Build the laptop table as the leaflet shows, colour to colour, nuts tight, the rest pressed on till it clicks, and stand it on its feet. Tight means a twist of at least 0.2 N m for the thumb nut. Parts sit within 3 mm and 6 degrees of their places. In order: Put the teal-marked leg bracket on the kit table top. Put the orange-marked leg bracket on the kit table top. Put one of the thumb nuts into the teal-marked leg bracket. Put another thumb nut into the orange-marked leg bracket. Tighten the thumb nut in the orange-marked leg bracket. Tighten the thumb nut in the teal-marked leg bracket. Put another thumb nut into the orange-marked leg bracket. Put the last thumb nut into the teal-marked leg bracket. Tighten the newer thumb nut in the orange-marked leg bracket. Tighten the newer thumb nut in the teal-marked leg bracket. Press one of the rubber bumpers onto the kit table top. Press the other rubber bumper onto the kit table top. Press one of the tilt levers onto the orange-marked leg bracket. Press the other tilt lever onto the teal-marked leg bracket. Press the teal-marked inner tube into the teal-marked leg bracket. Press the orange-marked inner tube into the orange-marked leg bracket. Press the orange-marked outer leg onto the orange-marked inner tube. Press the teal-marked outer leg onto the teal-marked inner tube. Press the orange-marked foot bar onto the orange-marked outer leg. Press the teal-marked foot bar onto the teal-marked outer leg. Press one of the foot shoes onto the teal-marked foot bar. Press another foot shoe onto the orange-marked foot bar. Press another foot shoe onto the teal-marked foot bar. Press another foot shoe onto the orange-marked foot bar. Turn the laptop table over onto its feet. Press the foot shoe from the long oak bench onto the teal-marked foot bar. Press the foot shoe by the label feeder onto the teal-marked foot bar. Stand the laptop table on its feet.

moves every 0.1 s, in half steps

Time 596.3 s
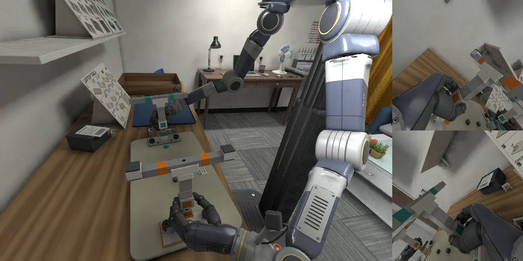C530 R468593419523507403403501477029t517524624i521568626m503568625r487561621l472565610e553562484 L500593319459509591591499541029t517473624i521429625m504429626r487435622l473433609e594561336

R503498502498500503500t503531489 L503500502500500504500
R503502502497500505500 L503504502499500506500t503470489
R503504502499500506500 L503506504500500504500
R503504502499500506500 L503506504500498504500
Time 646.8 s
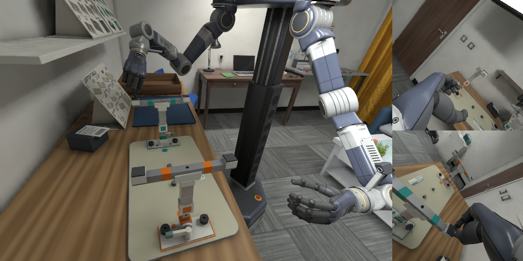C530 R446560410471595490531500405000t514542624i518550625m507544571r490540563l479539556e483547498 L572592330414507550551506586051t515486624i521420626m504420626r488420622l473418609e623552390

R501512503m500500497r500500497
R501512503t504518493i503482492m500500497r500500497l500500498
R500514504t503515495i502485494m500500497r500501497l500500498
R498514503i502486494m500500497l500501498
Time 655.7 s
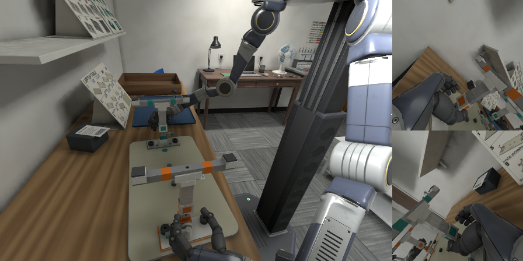C530 R467598427526500404404500474049t515515624i521579625m504579625r488579622l472581609e542563464 L503598311465502594594500535050t515485624i521421626m504421626r488420622l473418609e591560319

R503498499
hold
hold
hold
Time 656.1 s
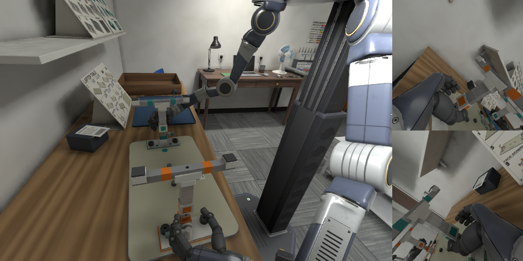C530 R467598427526500404404500474049t515515624i521579625m504579625r488579622l472581609e542563464 L503598311465502594594500535050t515485624i521421626m504421626r488420622l473418609e591560319

R505498487 L497498514
R510498474 L492498530
R511498472 L491498532
R509498475 L493498526
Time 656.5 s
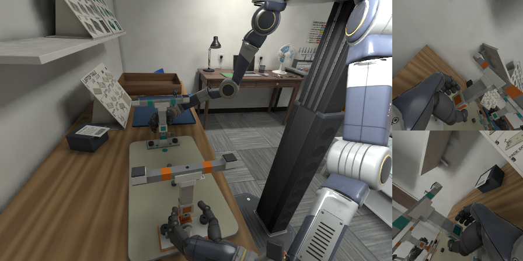C530 R468598423526500404404500474049t515515624i521579625m504579625r488579622l472581609e545564461 L501598316465502594594500535050t515485624i521421626m504421626r488420622l473418609e592561322

R506500481 L495498522
R503498486 L497500517
R504498493 L500500509
hold
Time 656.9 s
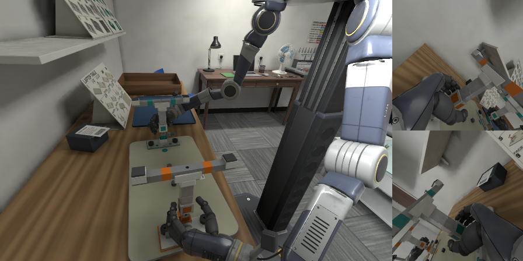C530 R469598419526500404404500474049t515515624i521579625m504579625r488579622l472581609e547565460 L500598319465502594594500535050t515485624i521421626m504421626r488420622l473418609e593562325

hold
Rt500504500i500496500m500496500r500496500l500495500 L502498501t500496500i500505500m500505500r500504500l500503500
Rt500505500i500495500m500495500r500495500 Lt500495500m500506500r500505500l500504500
Ri500495500m500495500r500495500l500495500 Li500506500m500506500r500505500l500504500
Rt500504500i500495500m500495500r500494500l500495500 Lt500496500i500506500m500506500r500505500l500504500
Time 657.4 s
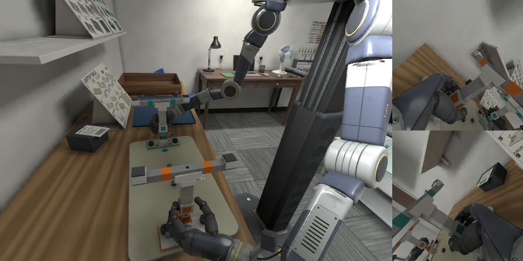C530 R469598419526500404404500474040t515519624i521574625m504574625r488575622l472576609e547565460 L500598319465502594594500535040t515481624i521426626m504427626r488425622l473422609e593562325

Rt500503500i500495500m500495500r500494500l500494500 Lt500496500i500506500m500506500r500505500l500504500
Rt500503500i500495500m500495500r500494500l500495500 Lt499496500i500501500m500501499r500505500l500504500
Rt500504500i500495500m500495500r500494500l500495500 Lt499496500r500505500l500504500
Ri501500500m500501500r500494500l500495500 Lt500496500r500505500l500504500
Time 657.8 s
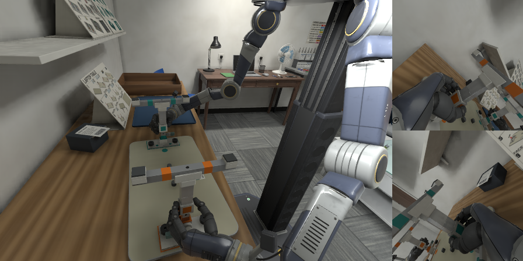C530 R469598419526500403403500474032t515522624i521569626m504570625r488567622l472570609e547565460 L500598319465502594594500535034t515477624i521428626m504428626r488430622l473427609e593562324

Rt500506499i500496499m500499499r500497500 Lt500495500r499500500l500504500
Rt501518495i499490497m500495498r500497499 Lt501490498i500509498m501504499r500502499l500505500
Rt502522494i499487497m500492498 Lt502478493i500515496m501508498r500505499
Lt502474491i499518495m501510497r501505499
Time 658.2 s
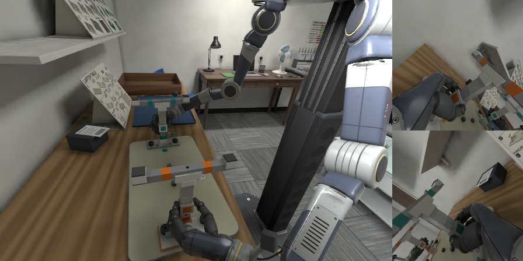C530 R469598419526500404404500474030t515525624i521569625m504570625r487564622l472566609e547565460 L500598319465502594594500535030t515474624i521429625m504429625r487432622l473433609e593562325

Rt502521494i500486496m500491498r500497499l501499500 Lt502472490i499519495m500510497r501505499
R502494501i500486496 L502492501t501480494i499514497m500508498
R502488501t502522493 L502488501
R502482501t502524493i499485496 L503482502t502478493i500515496e507498495
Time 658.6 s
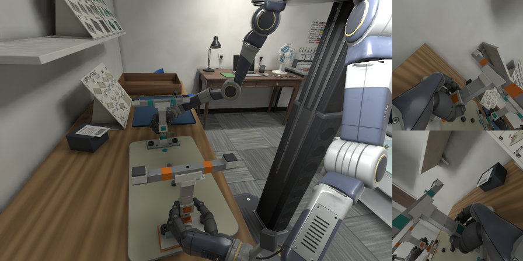C530 R469597419526500404404501474029t514524624i521568625m503569625r487564621l473565609e548565460 L500597319465502594594499535030t514475624i521430626m504429625r487432622l473433609e594563325

R502476501t503528491i499484495m501491497 L503476502t503474491i500516495e509498496
R503472502501500494500t505531489i500482494m501490496r501497499 L503472502502500497500t504471489i499517495m500509497r501505499e512502502
R503468502502500488500i500483495 L502468501504500489500t505470489i499517495
R501466503504500484500t507531489 L502464501505500482500t507470489
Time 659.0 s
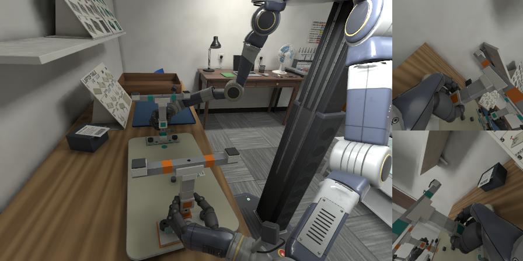C530 R469591419527500404404507474029t513524624i521568625m504569625r487565622l473565609e551566459 L500592319465502594594493535029t513474624i521431625m504429625r487432622l473433609e597563326

R499468502504500480500t507531489 L502466501506500481500
R499468502505500478500 L501468503506500481500
R499468502505500478500 L499468502507500479500
R499468502506502476500 L500468500509500475500
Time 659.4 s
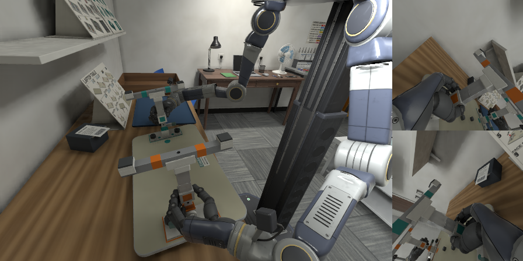C530 R468586419527500404406522474029t513525624i521568625m504570625r487565622l473565609e554567459 L499586319466503594591478534029t513474624i521431625m504429625r487433622l473433609e601563327

R500468500508500473500 L500468500510500474500
R500466500508500473500t508530489m500488496 L502466501508500473500
R499468502509500471500 L501468503509500471500
R501472503509500468500 L499470502509500471500t509470489m500511497r501506498
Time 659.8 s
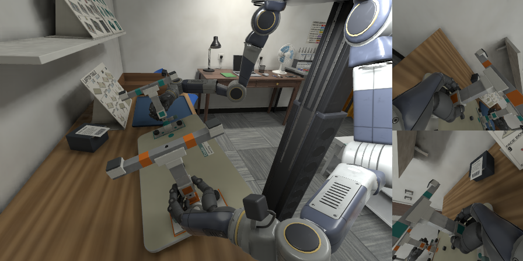C530 R467579419527502404414546477029t512525624i521568625m503570625r487566622l473565609e554567459 L499579319466504594583454532029t512474624i521431625m504428625r487432622l473433609e603562325

R499472502509500468500t510530489 L499474502510500469500e502482463
R499476502509500468500 L500476500511500467500
R499478502509500466500 L500478500511500467500
R500482500509500466500 L500482500511500467500
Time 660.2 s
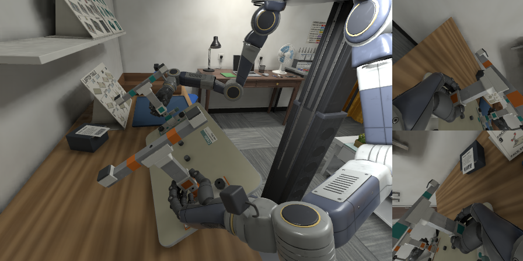C530 R467575419527502404428567482029t512525624i521568625m503570625r487566622l473565609e550566460 L498575319467504594569433527030t512474624i521431625m504428626r487432622l473433609e603558317

R500486500509500466500t511530489 L502484501511500467500
R501490503510500465500 L502488501510500465500t511470489m500511496r501505498
R501492503510500465500 L501492503510502465500
R501496503510500465500t513530489 L500498500512500466500e478470461
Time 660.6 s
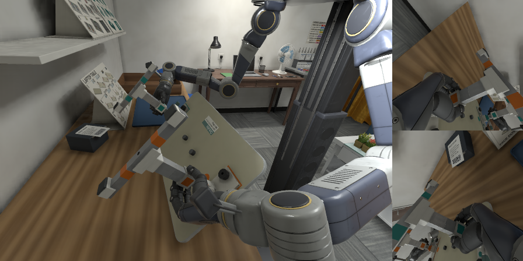C530 R466574419528503404448584488029t512525624i521568625m504571625r487567622l473565609e545564461 L497574319469505595550416521030t512474624i521431625m504428625r487431622l473433609e600553309

R499500502509500466500 L500500500512500466500
R500504500509500466500 L502502501509500466500t513470489
R502506501509500466500 L502506501509500468500
R501508503509500466500 L502510501510500469500
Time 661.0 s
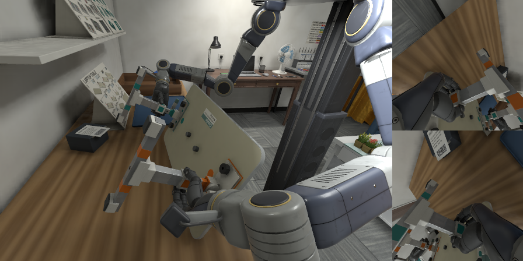C530 R466576419528503404469595494029t512525624i521568625m504571625r487567622l473565609e539562462 L497576319470505595528405514030t512474624i521431625m504428625r488431622l473433609e596548303

R501512503510500469500 L502512501511500467500
R503514502510498469500t514530489 L502512501510500469500
R503514502509500471500e469484510 L502514501509500471500
R501514503508500473500 L503514502508502473500t514470488r500505499
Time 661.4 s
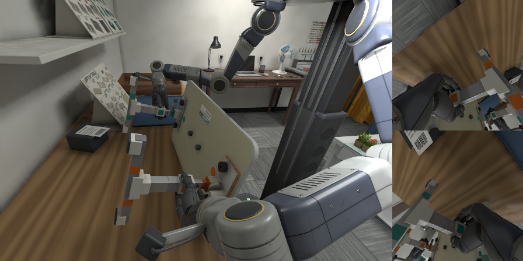C530 R466580419529504405490600501029t513525624i521568625m504571626r487567622l473565609e533559464 L497580319471505596506400507030t512473624i522431625m504427625r488431622l473433609e589545300

R501516503508500473500 L503514502507502474500
R503514502507500474500t515530488i498482494 L502514501507500474500e466478491
R503514502506500476500 L503514499506500476500e468480491
R503512502507500479500 L504512500507500479500e469486499
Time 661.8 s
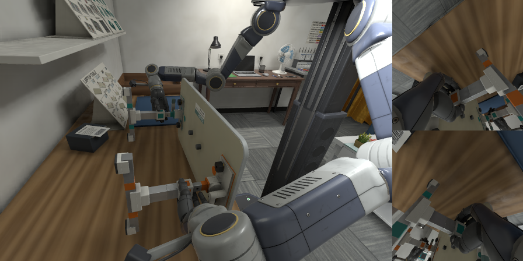C530 R465584419530504405507600506029t514526624i520569625m504571626r487566622l473565609e528556464 L497584319472505596490401502030t514473624i522430626m504427625r487431622l473433609e583542298

R503510502506500481500 L503510502505500482500t513471489i498519494m500513496r500506498e470488500
L503504502504500489500e479490500
R503498504501500494500
hold
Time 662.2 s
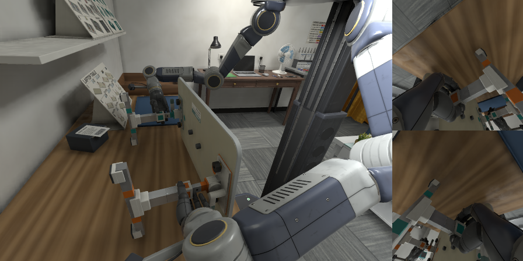C530 R465586419531504405513599508029t515526624i520569625m504571626r488566622l473565609e526554464 L496586319472504596484401500030t514473624i521429625m504427625r487432621l473433609e580541298

L504494500
hold
hold
R503502502502502492500 L503502502501500494500
R503508502504502489500 L503508502503500490500
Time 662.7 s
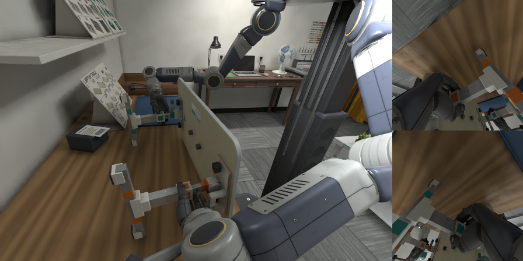C530 R465587418530504405515598509029t515526624i520569625m504571626r488566622l473565609e525554464 L496587319472505596482402500030t515473624i521429625m504427625r487432621l473433609e579540298

R503508504504500489500 L503510502504500489500
R503508504502500488500 L503508502504500489500
R503510502501500489500 L504508500503500490500
R503510502503500490500 L504508500502500492500
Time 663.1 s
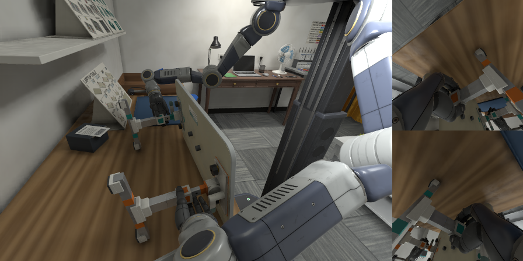C530 R465589419531503405520597510029t515526624i520569625m504571626r488566622l473565609e523552464 L496590319473504596477403498030t515473624i521429625m504427625r487432621l473433609e576540299

R503508502 L504508500502500492500
R503508502t510522493i500485496m500489496r500496499 L504510500502500497500t510478493i499515496m500510497r501503499
R505504503t503508498i500495499m500496499r500499500 Lt503493498i500505499m500503499r500501500
Rt500499500i500501500m500501500r500501500l500501500 Lt500501500i500499500m500499500r500499500l500499500
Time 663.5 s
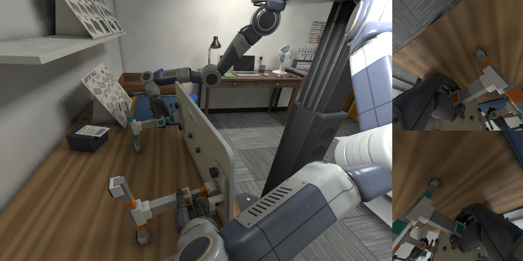C530 R465592418531504405522597511031t515525624i521570626m504571626r487566622l473565609e522552464 L496592319473504596476403497031t515474624i521429625m504427625r487432621l473433609e574540300

R503498504501500498500t500498500i499502500m500502500r500502500l500503500 Lt500501500i500497500m500498500r500498500l500497500
Rt500498500i499503500m500503500r500503500l500504500 Lt500502500i500497500m500497500r500496500l500496500
R503500502t500497500i500504500m500504500r500504500l500505500 Lt500503500i500496500m500496500r500496500l500495500
Rt500490500i500509500m500509500r500511500l500514500 Lt500512500i500493500m500492500r500491500l500489500
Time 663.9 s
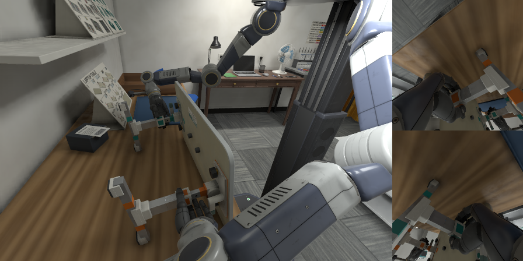C530 R465592419531504405522597511039t515521624i520574626m504576626r487571622l473570609e522551464 L497592319473504596475403497039t514477624i521424626m504422625r487427621l473428610e573540300

Rt500492501i501506500m500505500r500510499 Lt501510500i500495500m500495500l500490500
Lm500499500l500492500
Lm500502500r500498500
R502498505r500501500 L504498497
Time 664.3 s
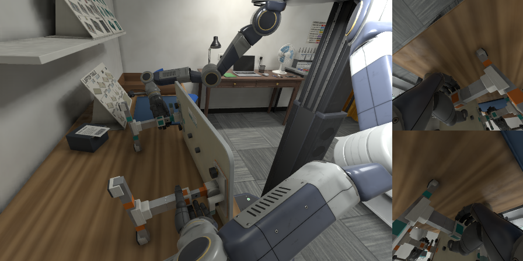C530 R465592419531504405523597511050t515514625i521579626m504580626r487579621l473581609e522551464 L497592319473504596475403497051t515486624i521420625m504420625r487421621l473418610e573540300

R492496530 L510496474
R485494556 L517494448
R480486565 L521486438
R482480561t500505500i500496500m500495500r500496500l500496500 L521478441499500502500t500495501i500504500m500505500r500504500l500502500
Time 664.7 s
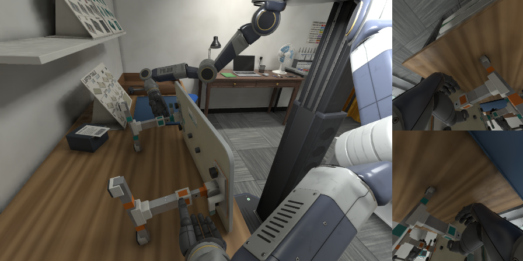C530 R461590430531504405523597511050t515514625i521579626m504580626r487580621l473581609e518547468 L500590307473504596475403497051t515486624i521421625m504421625r487421621l473418610e571536298

R486474554499500506500t500507500i500493500m500492500r500493500l500494500 L521474450497500505500t500493501i500508500m500508500r500507500l499507500
R494474544496498516500t501509498i500495499m500497499l500494500 L524476461498500512500t500491499i500505499m500502499r500506500
R503478527489496533500t500502500i500497500m500497500r500498500l500497500 L527480481496498528500t500498500i500503500m500503500r500502500l500500499e559510485
R516486513485496549500t500503500i500495500m500495500r500495500l500495500 L528486499493496542500t499496500i500504500m500505500r500504500l500504500
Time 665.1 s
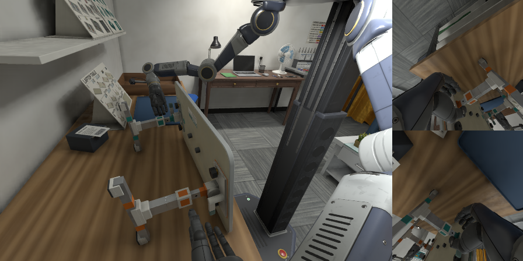C530 R460585438532504405504600506037t515521624i521573625m504574625r487573621l473575609e519547472 L505586300471502596490400500037t515479624i521427625m504426625r487427621l472423609e577535294

R526490510481496556500i500496500m500495500r500496500l500496500 L530486508491494552500m500504500
R533492514481494556500t500504499m500498499 L532484509490494556500t500496499l500506500
R536498518481494556500t501517496i500492498m500496498 L530486508489494558500t501484496i500508498m500504499
R539502520481496556500t500504500i500498500m500499500 L530488508490494559500t501495499i500502500m500501500l500501500
